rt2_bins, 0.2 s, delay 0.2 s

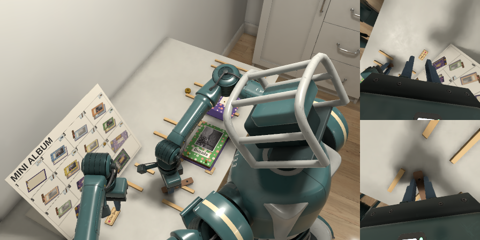R 326 113 20, 0 1 -100, 92 -39 0, 21. L 328 332 183, -1 0 -100, 73 68 0, 30. Base. Camera -154 524 1149, 46 -44 -77, -70 -71 0

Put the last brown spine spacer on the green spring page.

0 132 115 141 127 128 113 255 128 128 128 128 128 128 186 128 128 128
